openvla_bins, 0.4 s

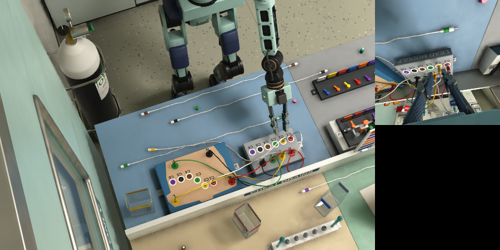R 354 10 2034, 19 84 51, 93 -32 18, 27. Base. Camera 2838, -2 -39 -92

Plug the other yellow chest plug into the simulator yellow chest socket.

81 120 119 153 82 116 51 128 128 128
